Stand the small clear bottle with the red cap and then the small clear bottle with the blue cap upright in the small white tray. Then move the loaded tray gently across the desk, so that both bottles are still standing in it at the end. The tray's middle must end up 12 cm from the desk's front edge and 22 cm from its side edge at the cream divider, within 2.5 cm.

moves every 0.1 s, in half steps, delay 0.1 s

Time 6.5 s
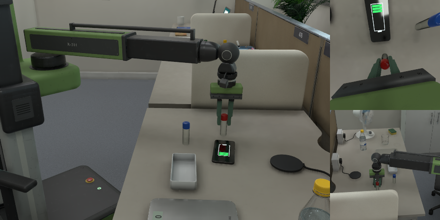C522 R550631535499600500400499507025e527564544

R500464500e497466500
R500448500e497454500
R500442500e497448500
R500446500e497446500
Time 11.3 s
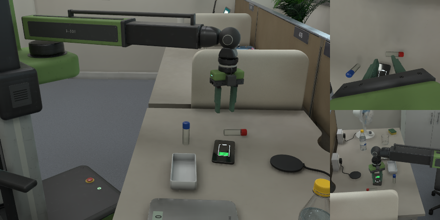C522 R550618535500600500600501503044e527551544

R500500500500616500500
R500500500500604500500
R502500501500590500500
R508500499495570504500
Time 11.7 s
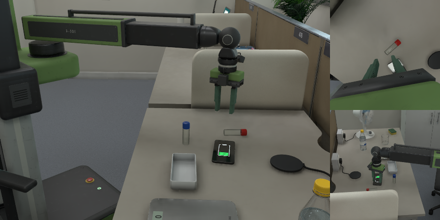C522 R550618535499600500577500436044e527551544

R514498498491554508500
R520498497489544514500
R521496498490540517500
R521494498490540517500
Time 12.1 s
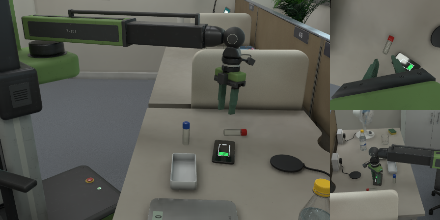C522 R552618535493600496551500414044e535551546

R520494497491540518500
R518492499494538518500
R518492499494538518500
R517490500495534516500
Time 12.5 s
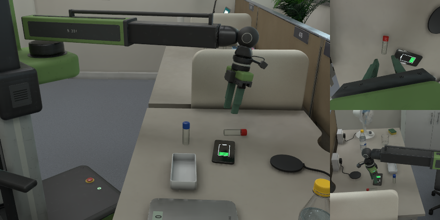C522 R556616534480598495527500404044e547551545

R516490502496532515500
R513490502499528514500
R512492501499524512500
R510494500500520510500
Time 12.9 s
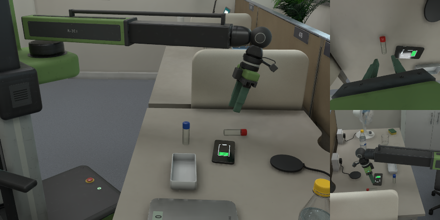C522 R559615534470595498508500400044e556551543

R507494500500514507500
hold
hold
hold
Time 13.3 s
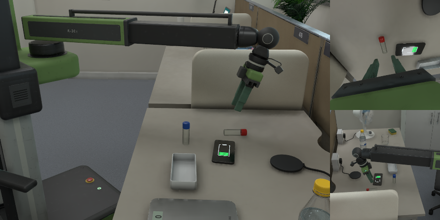C522 R560614534466594500500500400044e559551542

hold
R500504500
R500516500e503516500
R500532500e503532500
R500548500e498544499
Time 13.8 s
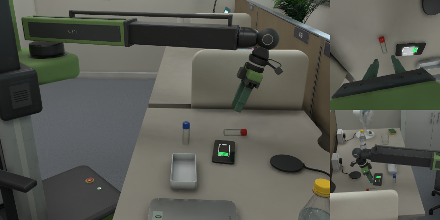C522 R560616534466594500500500400044e559553542

R502562501e494552501
R500566500e493554500
R500564500e496552499
R500564500e497552500
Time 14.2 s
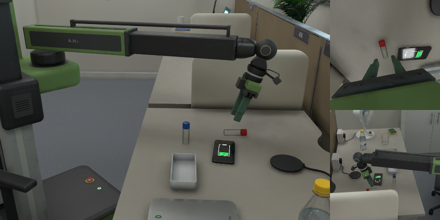C522 R560627534468595500500500400044e558563542

R502562501e500552500
R500562500e500552500
R500556500e504552501
R500544500e510548500
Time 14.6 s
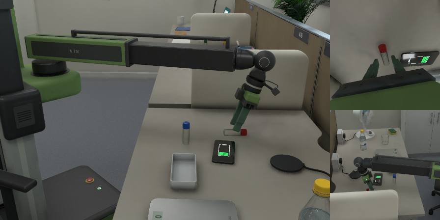C522 R560636534467595500500500400044e558573542

R500526500e508530499
hold
R500500500
hold
hold
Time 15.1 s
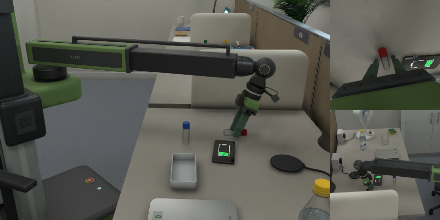C522 R560640534466594500500500400044e559577542

R500500500500502500474
hold
hold
hold
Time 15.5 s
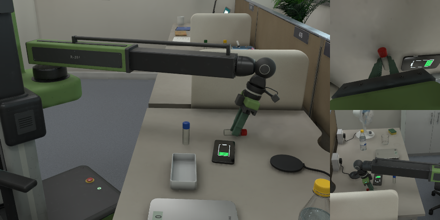C522 R560640534466594501499500400021e559577542

hold
R500500500500500500496
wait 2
R500498500
R500488500e502488501
R500472500e503474502
R502454501e504458501
R502440501e509450502
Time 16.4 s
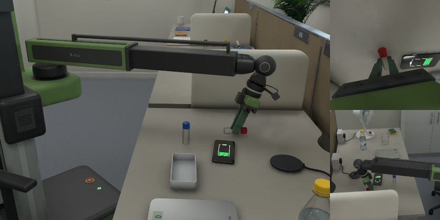C522 R560636534466594501499500400021e559573542

R500434500e509446502
R500434500e506448502
R500436500e503448502
R500436500e502448501
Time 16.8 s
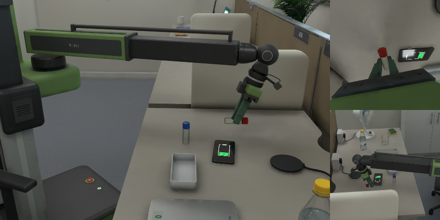C522 R560625534465594500499500400021e560562542

R500436500500500497500e500448503
R500436500e500448503
R500438500e502448501
R500446500e496448499
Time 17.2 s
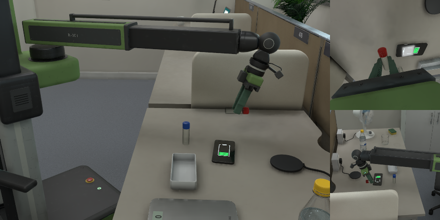C522 R560615534464593500499500400021e560553542

R500460500e493458500
hold
hold
hold
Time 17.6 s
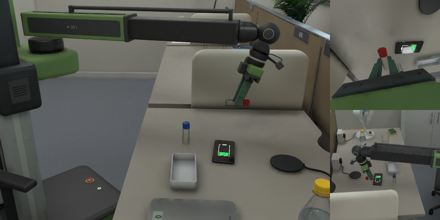C522 R560610534466594500499500400021e559547542

hold
hold
R496502495501500496500
R492506487500500493500
R481512471500500483500
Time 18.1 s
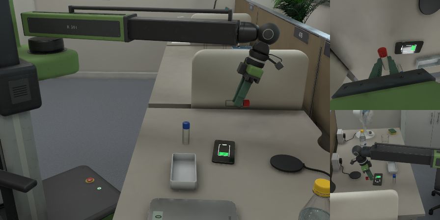C522 R559611533468595500499500400021e557547541

R474516458501500476500
R468516449500500470500
R466514445499502467500
R464510444499502464500
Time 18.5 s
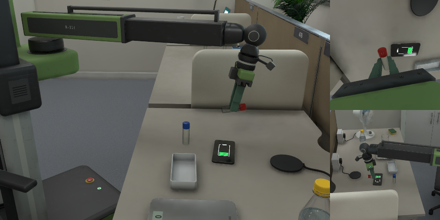C522 R554613525484599501499500400021e541547534

R464506444499502464500
R466502442499500464500
R466498442499500467500
R464494444499502467500
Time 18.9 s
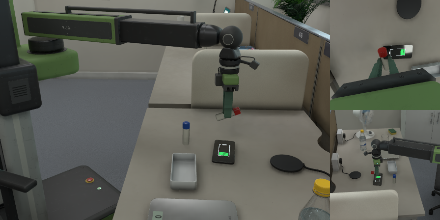C522 R547614514507600500498500400021e521547526

R464490444499502467500
R464484441499502464500
R464480441499500464500
R464476444498502466500
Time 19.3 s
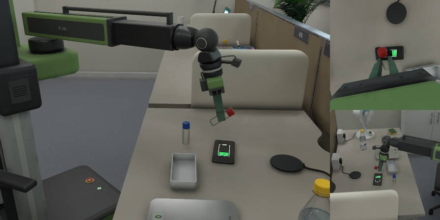C522 R541612504528596500497501400021e501547518

R464472444498502466500
R464468444498502466500
R464464441498500466500
R463460443498502466500
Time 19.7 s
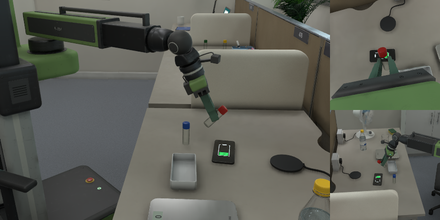C522 R534606494548588498496500400021e483547511

R463456443501502466500
R463454443501502466500
R463450443498502466500
R463446443498502466500
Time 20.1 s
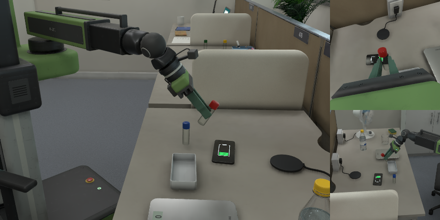C522 R527598483565576497495500400021e466547503

R463442443498502466500
R463440443498500466500
R463436443498500466500
R463434443499502464500
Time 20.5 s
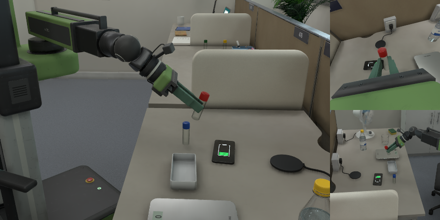C522 R520587473580560496495500400021e451547495

R461432441499502464500
R462432444498502466500
R465434449498500469500
R474446461499500474500
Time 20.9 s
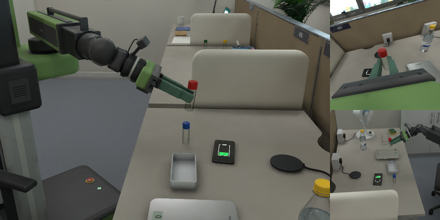C522 R513575462591542495494500400021e439547487

R482462474499500482500
R492480487
hold
hold
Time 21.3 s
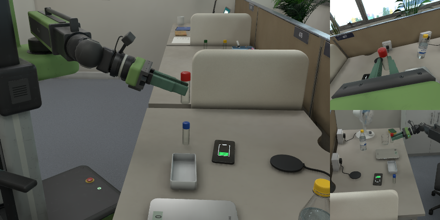C522 R510571459594535494494500400021e436547484

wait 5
R502500501
hold
hold
hold
R499502502
R499510502e499510502
R500520500e499520502
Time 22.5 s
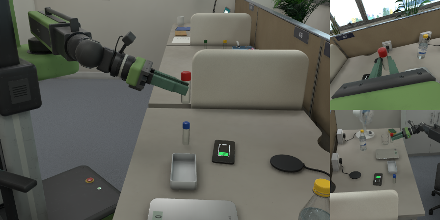C522 R511571459594535495494500400021e436548485

R500532500e500532500
R500542500e502542501
R502552501e502548501
R502562501e504552501
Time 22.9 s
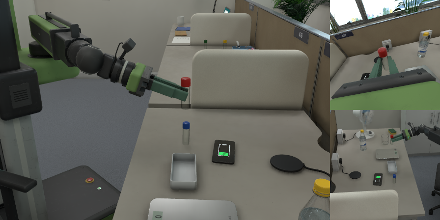C522 R510577459594535494494500400021e436555485

R500566500e504552501
R500564500e503552500
R500562500e503552500
R500560500e502552501
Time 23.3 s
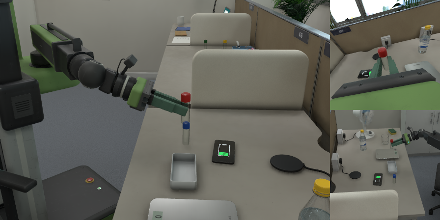C522 R511588459593536494494500400021e436565485

R500558500e500552500
R500556500e500552500
R500556500e500552500
R500560500e502552501
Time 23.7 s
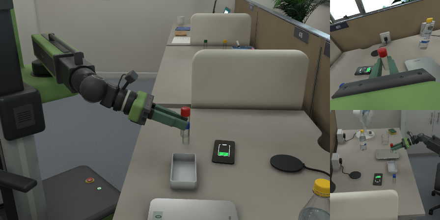C522 R511598459593536495494500400021e436575485

R500558500e502552501
R502558501e502552501
R502558501e502552501
R500556500e500552500
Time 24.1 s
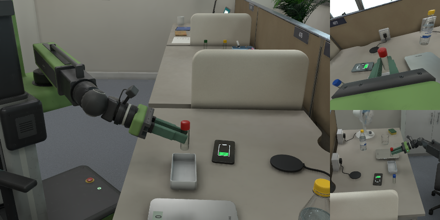C522 R511608459593536495494500400021e436585485

R500558500e500552500
R500556500e500552500
R500558500e502552501
R500556500e500552500
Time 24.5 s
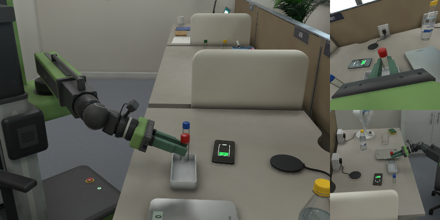C522 R511618459593536495494500400021e436595485

R500554500e499552502
R500546500e499552502
R500536500e499542502
R500524500e499528502
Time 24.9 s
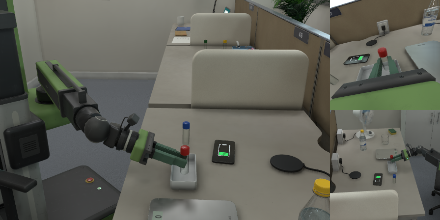C522 R511627459593535494494500400021e436604485

hold
hold
hold
hold
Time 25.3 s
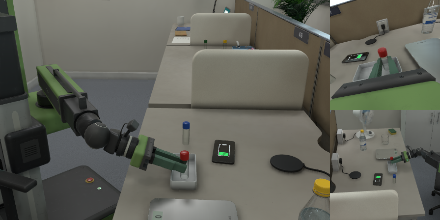C522 R511629459594535494494500400021e436606485

hold
R500504500
R500506500
R500508500
R502508501
R500510503e500510503
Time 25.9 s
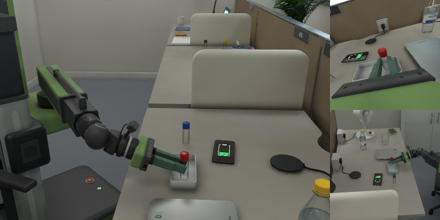C522 R511630459594535494494500400021e436607485

R500510500e500510503
R500510500e499510502
R500508500e500508500
R500500500
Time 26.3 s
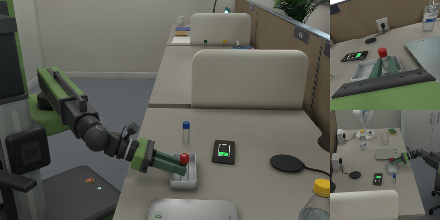C522 R511632459594534494494500400021e436609485

hold
hold
hold
hold
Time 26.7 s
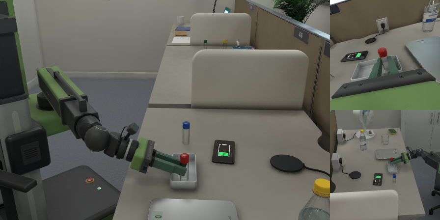C522 R511632459594535494494500400021e436608485

R502500501500500500516
hold
hold
hold
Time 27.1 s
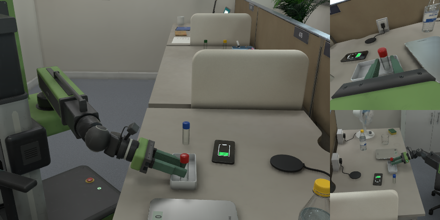C522 R511632459594535495494500400037e436608485

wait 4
R498500499
hold
hold
hold
R500498500
R500492500e500494500
R500482500e500484500
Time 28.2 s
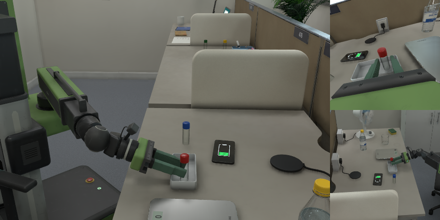C522 R510632459594535494494500400037e436608484

R502470501e500472500
R502460501e500460500
R500450500e500454500
R500440500e497448500
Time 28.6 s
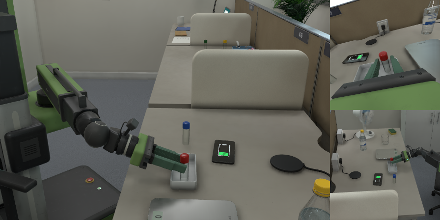C522 R511626459594535495494500400037e436602484

R500434500e497448500
R500436500e497448500
R500438500e497448500
R500440500e500448500
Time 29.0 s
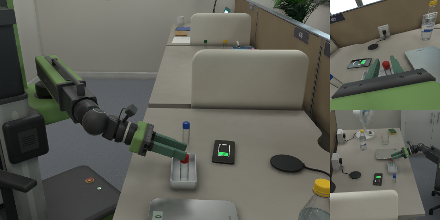C522 R510615459594533494494500400037e435591484

R502442501e500448500
R500440500e500448500
R500440500e500448500
R500440500e500448500
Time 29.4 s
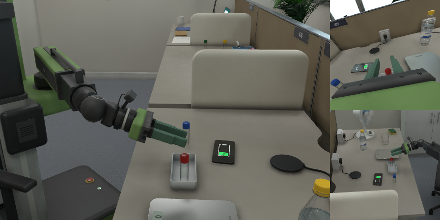C522 R510605459594533494494500400037e435581484

R502442501e500448500
R502444501e500448500
R500442500e500448500
R500442500e500448500
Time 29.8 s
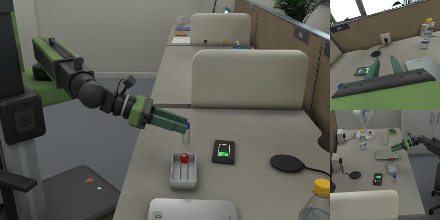C522 R511595459594533494494500400037e435571485

R500442500e500448500
R500442500e500448500
R500442500e500448500
R500440500e500448500
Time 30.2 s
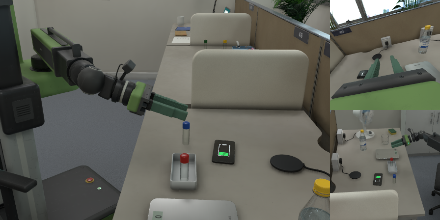C522 R510585459594533494494500400037e435561484

R502442501e500448500
R502446501e500448500
R502454501e503448500
R500464500e503458500
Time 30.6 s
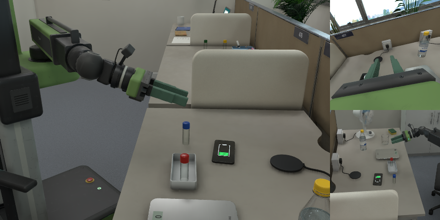C522 R511575459594533494494500400037e436551484

R500476500e500474500
hold
hold
hold
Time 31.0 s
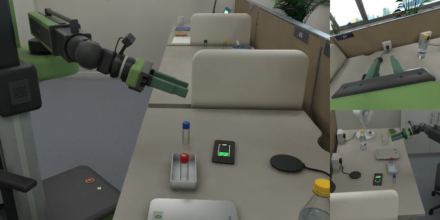C522 R510571459594535495494500400037e436548484

R501506506500496503538
R502514514501492506500
R503528527500484513500
R504540538499476519500
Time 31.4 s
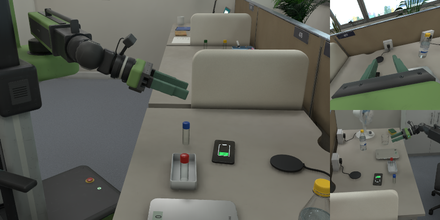C522 R511574461592538499499500400067e437548484

R505550546498470523500
R505554551497466525500
R502556551495466526500
R502554551495464526500
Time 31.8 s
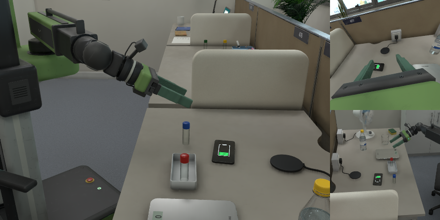C522 R512583470584552516519499402075e443548481

R502552551493466527500
R501552548491466526500
R501550548491466526500
R501548548489466524500
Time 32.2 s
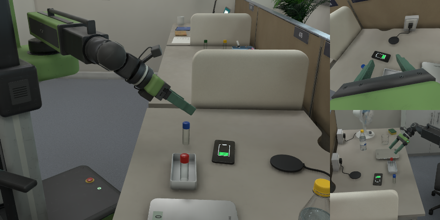C522 R512592479570565529539499408075e452548480

R500546547488466523500
R500544547488466523500
R501542546486466522500
R502540544483466522500
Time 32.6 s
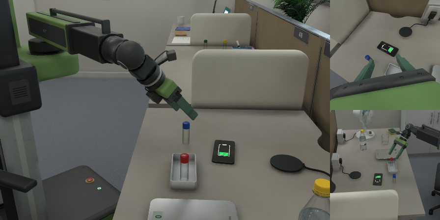C522 R512600488552577537558500419075e462548483

R502536544482466521500
R499534544483466520500
R501532543481466519500
R501530543480466517500
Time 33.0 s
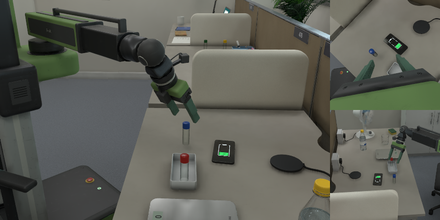C522 R512606496534587537574500433075e473548489

R503526542478466516500
R502524541478466516500
R503522540476466515500
R501522538476466512500
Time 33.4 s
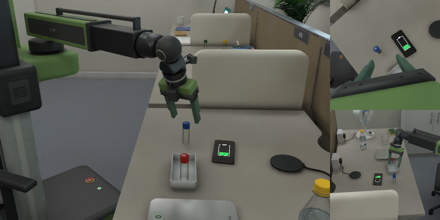C522 R513611503517594530587500451075e483548500

R503518540474466511500
R503516540476466509500
R506512539476466509500
R504510538475466507500
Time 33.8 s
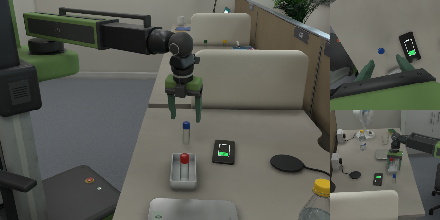C522 R514614510506598517596499471075e490548514

R505506536475468507500
R505504534476470505500
R505502526480476503500
R504500518487484500500
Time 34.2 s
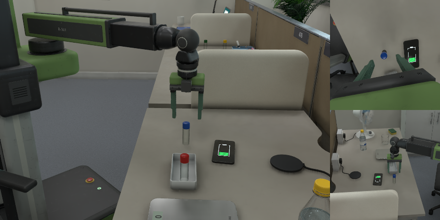C522 R514615516500600503599500490075e493548528

hold
R500500503
hold
hold
hold
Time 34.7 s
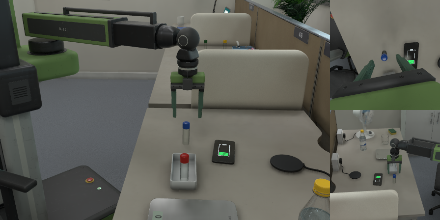C522 R515615517501600500600499493075e493548530

hold
R500510500e502510501
R500526500e502526501
R500546500e502542501
R502558501e502550501
R502564501e502554501
